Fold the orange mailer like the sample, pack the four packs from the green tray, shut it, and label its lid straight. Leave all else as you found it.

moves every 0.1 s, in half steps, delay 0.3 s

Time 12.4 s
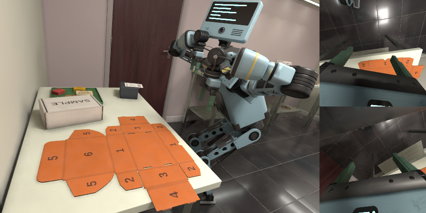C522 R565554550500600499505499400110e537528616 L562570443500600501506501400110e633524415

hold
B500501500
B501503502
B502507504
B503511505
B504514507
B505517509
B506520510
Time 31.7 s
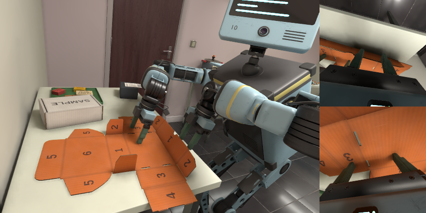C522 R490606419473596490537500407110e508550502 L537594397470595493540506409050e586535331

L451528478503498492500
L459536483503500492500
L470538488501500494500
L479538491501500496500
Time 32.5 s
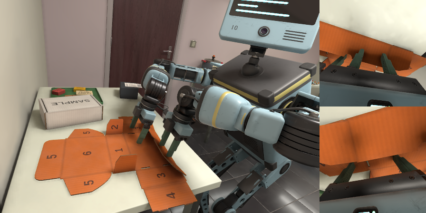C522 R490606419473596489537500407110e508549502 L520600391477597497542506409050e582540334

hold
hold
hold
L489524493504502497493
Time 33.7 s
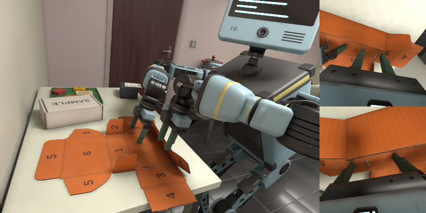C522 R490606419473596490537500407110e508549502 L516588384482598497541504409043e583535334

L425502437499502494500
L432516442499502492500
L451548462499502494500
L474576485499502494460
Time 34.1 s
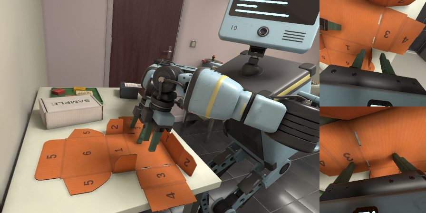C522 R490606419473596490537500407110e508549502 L502583371488599498540503408043e578535339

L486560500499502496460
L487526510498500500460
L488504516498500502473
L490498517500500500500
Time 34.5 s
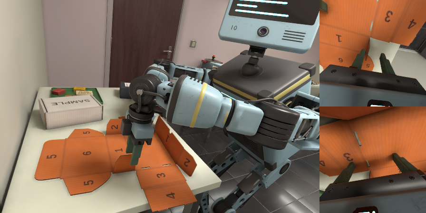C522 R490606419474596490537500407110e508549502 L492592363493600498538501408042e570541347

L493496507
hold
L497496494
hold
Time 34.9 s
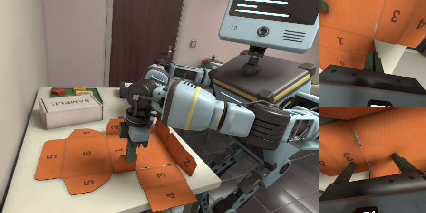C522 R490606419473596490537500407110e508549502 L490595366493600498537501407004e568543350

hold
L495496495498498500504
R503544504 L497494494
L498492498495500507500e509484489
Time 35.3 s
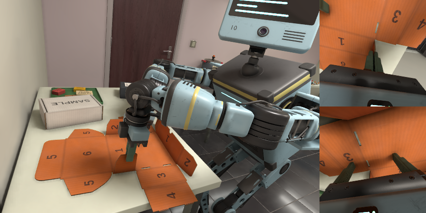C522 R490606419474596490537500407110e508549502 L490595367493600498537501407002e568543350

L500492502494502513500
L506490503490500519500
L511488505489500526500
L515488506489500528500
L519486510490500530500
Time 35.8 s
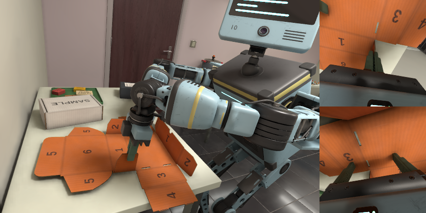C522 R490606419474596489537500407110e508549502 L491594367487599495536500407002e570541347

L524488513491500523500e538484465
L528492514494502517500e527484476
L531502518499502506500e522492481
L535508520e516496486
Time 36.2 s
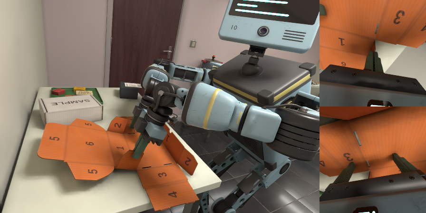C522 R490605419475596489538499408110e508549502 L495593369465593486537500407002e579539337

L535514522503502496504
L533520522
L529528520
L527536519
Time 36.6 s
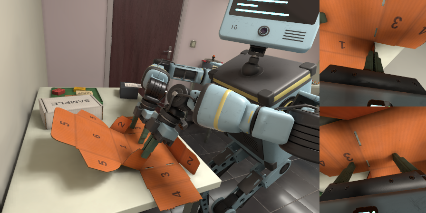C522 R491606419475596489541500409110e508549503 L502593371459590483538500407003e584537333

L522544515
L516548512
L511554509
L505560505
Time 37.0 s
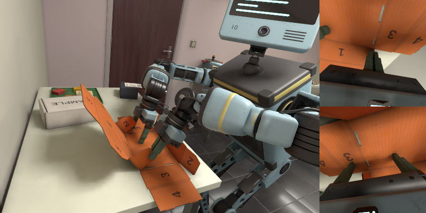C522 R491606419475596489541500409110e508549502 L507595373458589483538500407003e586538331

L498560502503504496504e492522503
L496552503
L494536503
hold
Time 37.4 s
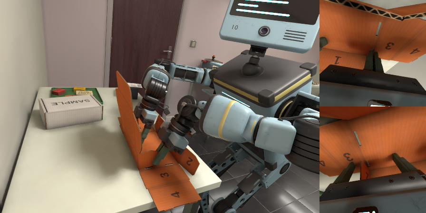C522 R490606419474596489539500408109e509549502 L511603375459590483538500407003e586541330

L494524501501502494504
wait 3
R499504504505502491500
R501462506506500485500
R498422502504500485500 L496524501501502496500
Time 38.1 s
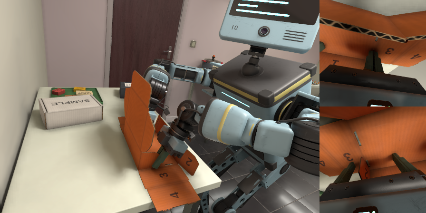C522 R490606419474596489539500408109e508549502 L511606375459590484537500407003e586542330

R504406503504500487460
R518416514506500487460
R532432526506500487460
R550462540504500487460
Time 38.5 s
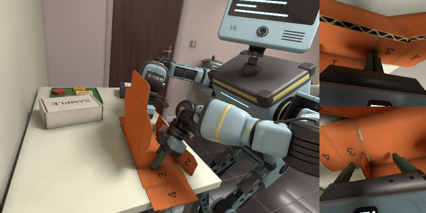C522 R490597420482598492538500408110e509545501 L510606375459590484536500407003e586542330

R565488550505500489460
R572500557503500494460
R574502557502500498460e501496554
R574508555e503496552
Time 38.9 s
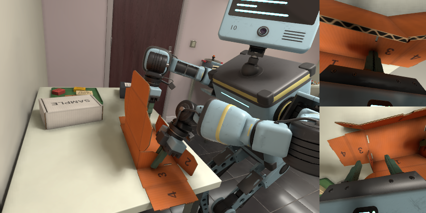C522 R496583424490599496539500408068e509538504 L510606375459590485536501407003e586542330

R567518550e504500544
R547550534
R524580517
R509594507
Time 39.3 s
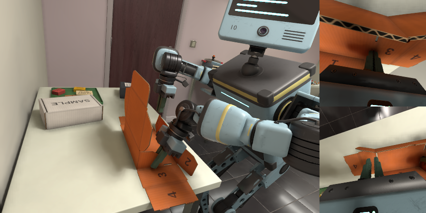C522 R514583438493600497539500408003e510538516 L510606375459590485536501407003e586542330

R499590506
R472556518
R441518528
R423502514e505496522
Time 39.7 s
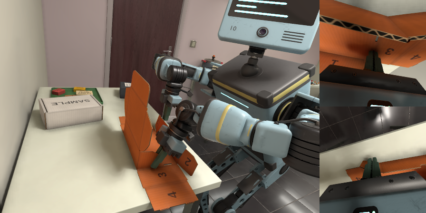C522 R521597443493600498539500408002e509545521 L510606375459590485536501407003e586542330

R418500489
R426500461
R442502441
R466502426500500500500
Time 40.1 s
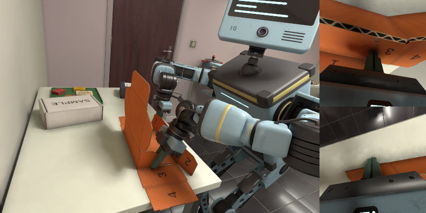C522 R513604448494600498539500408002e510549526 L510606375459590485536501407003e586542330

R492502420
R517502427
R534500437
R544500454
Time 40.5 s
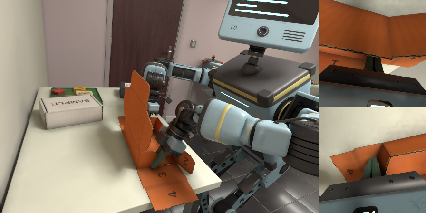C522 R499604438494600498539500408002e508549514 L510606375459590484537500407003e586542330

R550502469
R547502486
R538502495e501490494
R520502497e500494500
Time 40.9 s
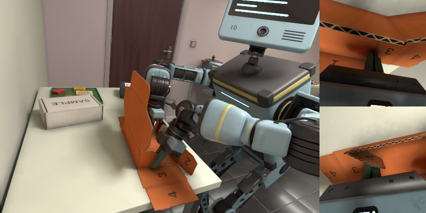C522 R505604422494600498539500408002e509549501 L510606375459590484537501407003e586542330

R506496499500500500500e500496500
R500478498499500504500
R496452499495500509540
R492428499494500515540
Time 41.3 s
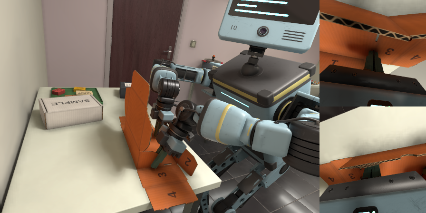C522 R513604421493600497539500408001e509548499 L510606375459590485536500407003e586542330

R486414502492500519540
R468422514491500521500
R445444529489500524500
R434490537491500525500
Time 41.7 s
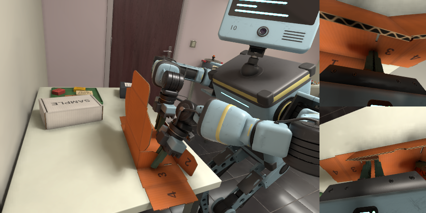C522 R513594420486599494539500408018e509543500 L510606375459590485536501407003e586542330

R436530533491500525500
R454566518491500523500
R472584504491500521500
R486576498492500517500e497534506
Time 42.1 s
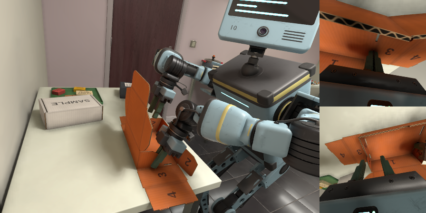C522 R504582425471595488539500408044e510537510 L510606375459590485536501407003e586542330

R492556497495500511476
R496538497497500506500
R497528496
R489516495
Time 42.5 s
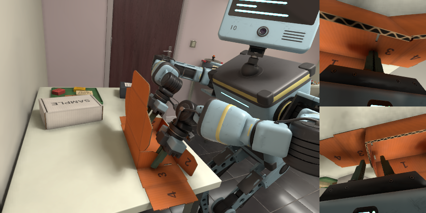C522 R496598428454587481539500408044e509545515 L510606375459590485536501407003e586542330

R481510494
R479512493
R481512490502500500480
R485512492
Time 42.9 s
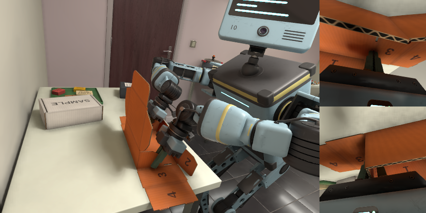C522 R494604427452585480539500408020e508548515 L510606375459590485536501407003e586542330

R491510493500500500500
R493510495
hold
R496518497
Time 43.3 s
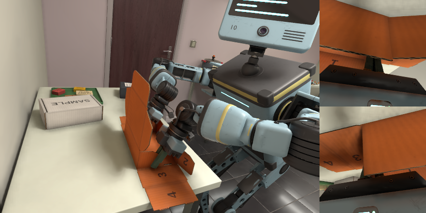C522 R491605426452586480539500408006e508549513 L510606375459590485536501407003e586542330

R496524497
R496526497
hold
hold
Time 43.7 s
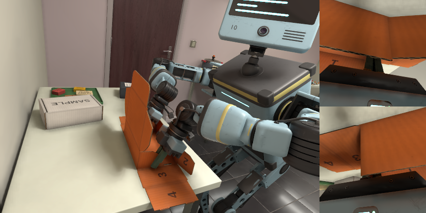C522 R491605426452586481538500407003e508549513 L510606375459590485536501407003e586542330

R496518501501500496510
R499510504503502494507 L500520498
R498506502503502492500 L500512498502500498500
R500506500503502492500 L498502498
L496496499503500492500
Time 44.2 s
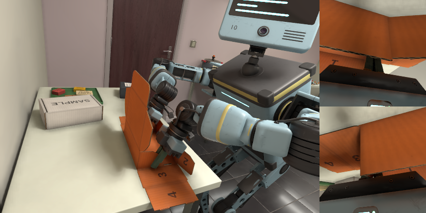C522 R491605426453587482537501407012e508549512 L510606375459590485536501407003e586542330

L496492499506500487500
L498494500505500491500
L500498500502500498500
hold
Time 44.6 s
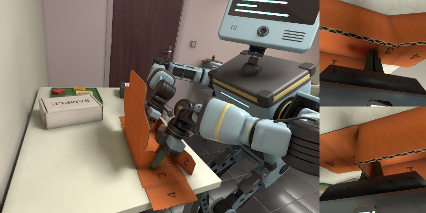C522 R491605426457589484536500407010e508549512 L510605375463592486536501407003e585542330

R500504502500500500490
hold
L498500500
hold
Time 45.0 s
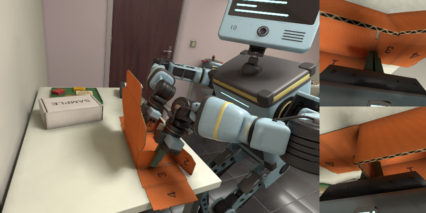C522 R491605426457589484536500407010e508549512 L510605375466593487536501407003e585542331

R498506500
R498514500
R498522502
hold
R498524502
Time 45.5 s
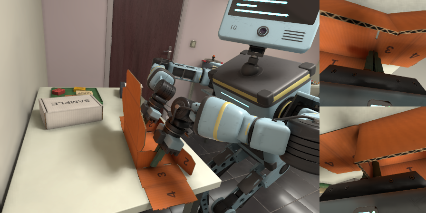C522 R491605426457589484536500407003e508549512 L510605375466593488536501407003e585542331

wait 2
L498498500500500500500
hold
L498498500
R498524502502500500500
L498504500502500500510
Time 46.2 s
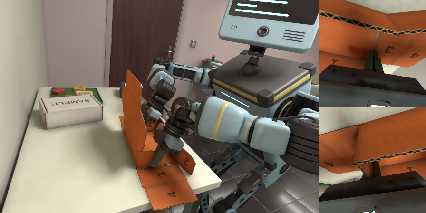C522 R491605426457589483536500407003e508549512 L510604375466593487536500407003e585542331

L498504500502500500507
L498502498
L500474498501500496500
L501436496504500487500
L508414497508500483500
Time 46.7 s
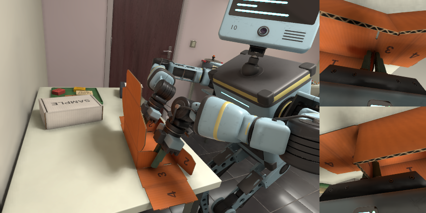C522 R491605426457589484536500407003e508549512 L510604375466593487536500407013e585542331

L514412502508500481500e503454510
L539436509507500479500
L567468517507500479497
L585492519508500481500
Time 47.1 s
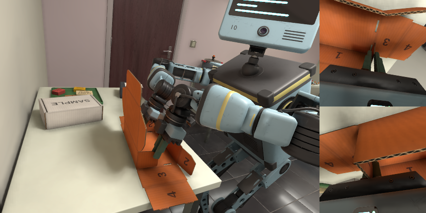C522 R491605426457589483536500407003e508549512 L511592375473596491536501407009e585537331

L590498523508502481500e528494480
L588506523504502485500e531496478
L586514523e533498477
L565540516e525514479
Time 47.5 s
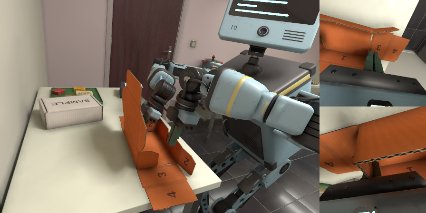C522 R491605426457589483536500407003e508549512 L522583378486599495536501407003e589532330

L536570509e510530485
L515592504e499540490
L504596501e495542493
L493568477
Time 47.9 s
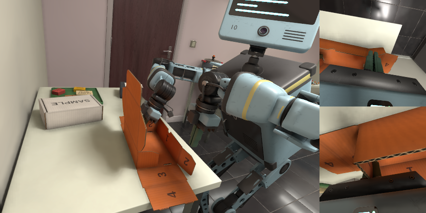C522 R491605426457589483536500407003e508549512 L543587383493600498535500406003e596532325

L483528446
L461504434
L440502443
L425502467
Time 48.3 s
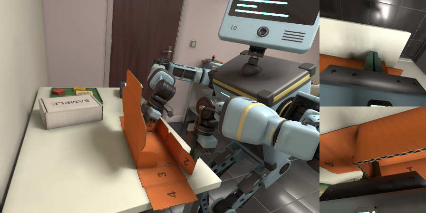C522 R491605426457589483536500407003e508549512 L545605381494600498535500406003e596541323

L416500493e450496533
L420500523
L431502545
L453504561
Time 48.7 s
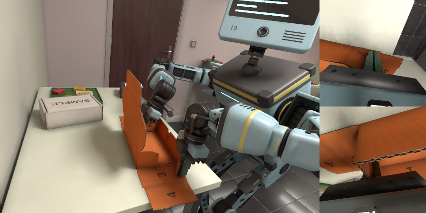C522 R491605426457589484536500407003e508549512 L533605370494600498535500406003e596543323

L475500570
L497500567e468494532
L512502561e483490520
L520502548
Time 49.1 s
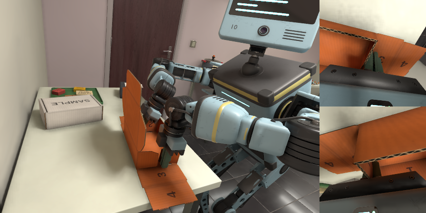C522 R491605426457589484536500407003e508549512 L520605377494600498535500406002e582543333

L523500533
L516502518
L505500505502500500495
L500484500502500498500
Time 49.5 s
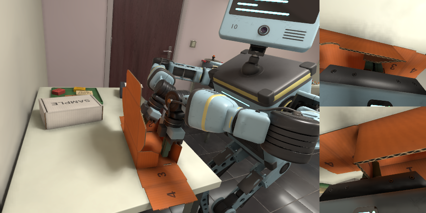C522 R491605426457589483536500407003e508549512 L521605392494600498535500406003e577541338

L497460496
L497432492500502498500
L496414486e514454498
L497424464502504498500
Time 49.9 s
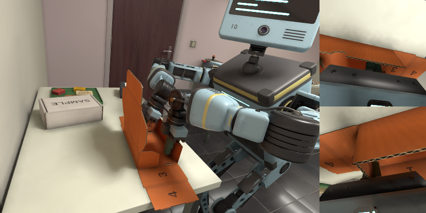C522 R491605426457589483536500407003e508549512 L523604394494600498535500406000e577541338

L502446437
L505474415502502498500
L508498404499502496500
L507510402499504496500e547510460
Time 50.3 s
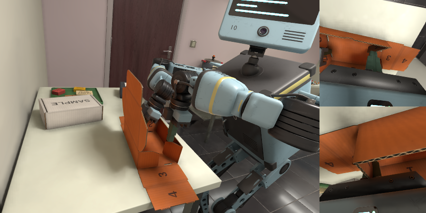C522 R491605426457589483536500407003e508549512 L523587390495600499534500406000e581533337

L510512404e546508464
L510512404500502498500e546512466
L509514402500502498500e542514470
L508516404500502498500e537516475
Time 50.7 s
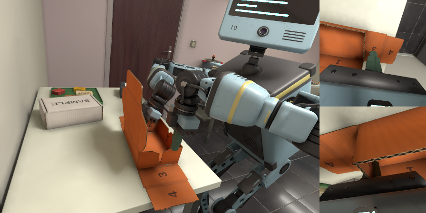C522 R491605426457589483536500407003e508549512 L525585370497600499531500405000e590534328

L508522408500504498500e530516480
L506544425500504498500e526522482
L503572449500502498500e514532486
L501576474500502498500e503532494
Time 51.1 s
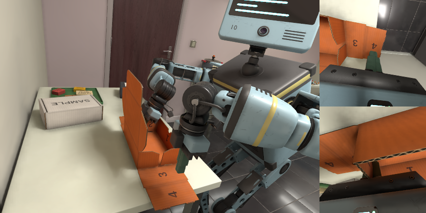C522 R491605426457589483536500407003e508549512 L527587352498600500530501405000e600537321

L499560490e501526496
L499536496e502514498
L498514500500500498500
hold
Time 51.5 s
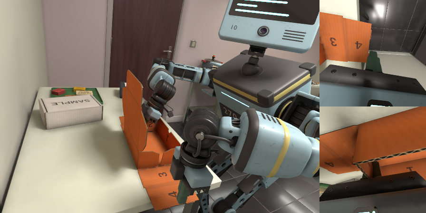C522 R491605426457589483536500407003e508549512 L529600337499600500527500404000e603543318

L498504500
hold
hold
hold
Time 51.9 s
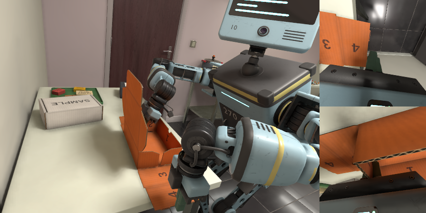C522 R491605426457589483536500407003e508549512 L529604337500600500527500404000e603545318

hold
L498500500
L498500502
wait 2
L501518506
L501532510500498500500
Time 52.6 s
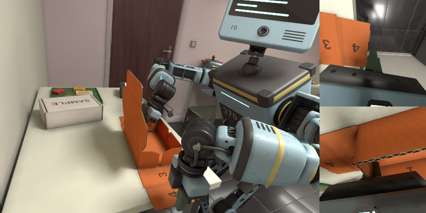C522 R491605426457589483536500407003e508549512 L529604337500600500527500404000e603545318

L498526514
L492508519498498502500
L492496515496498515500
L492488515493498527500
